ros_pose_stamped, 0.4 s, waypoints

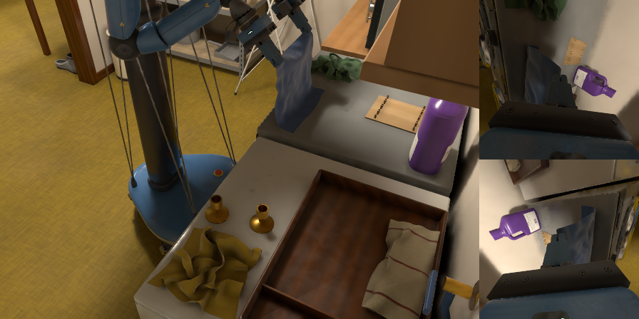R 436 -89 1066, 69 0 -73, -73 0 -69, 2. L 437 143 1067, 69 0 -73, 73 0 69, 2. Base. Camera 807 -1042 1610, -34 66 -67, 89 46 0
right_pose: {position: {x: 0.4357, y: -0.0891, z: 1.0661}, orientation: {x: -0.656, y: 0.658, z: -0.263, w: 0.260}}
right_gripper: {position: 0.0018}
left_pose: {position: {x: 0.4366, y: 0.1430, z: 1.0671}, orientation: {x: 0.657, y: 0.658, z: 0.262, w: 0.260}}
left_gripper: {position: 0.0018}
base: {forward: 0.0000, left: 0.0000, turn_left: 0.000}

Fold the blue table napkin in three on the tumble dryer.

right_pose: {position: {x: 0.4148, y: -0.0885, z: 1.0478}, orientation: {x: -0.659, y: 0.659, z: -0.258, w: 0.256}}
right_gripper: {position: 0.0027}
left_pose: {position: {x: 0.4146, y: 0.1431, z: 1.0477}, orientation: {x: 0.657, y: 0.659, z: 0.258, w: 0.258}}
left_gripper: {position: 0.0029}
base: {forward: 0.0000, left: 0.0001, turn_left: 0.000}
